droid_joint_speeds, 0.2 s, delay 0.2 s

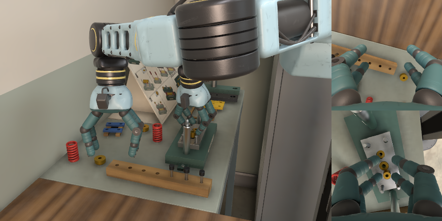R joints 72 -6 -95 87 -103 97 109, 323 80 885, -6 -21 -98, -97 25 0, 19, tips 19 -19 130, 19 16 130, -19 17 130, -19 -16 130. L joints 86 63 -97 106 -101 91 58, 446 330 935, -5 20 -98, 97 25 0, 69, tips 19 42 131, 19 -42 131, -19 -43 131, -19 43 131. Torso joints 728. Base. Camera 166 850 1273, 28 -87 -40, -95 -30 -1

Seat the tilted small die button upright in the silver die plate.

[0.00, 0.00, 0.00, 0.00, 0.00, 0.00, 0.00, 0.79, 0.000, 0.013, 0.000, 0.000, -0.013, -0.001, 0.000, -0.017, -0.001, 0.000, 0.014, 0.000, 0.00, 0.00, 0.00, 0.00, 0.00, 0.00, 0.00, 0.38, 0.000, 0.000, 0.000, 0.000, 0.000, 0.000, 0.000, 0.000, 0.000, 0.000, 0.000, 0.000, 0.000, 0.000, 0.000, 0.00]
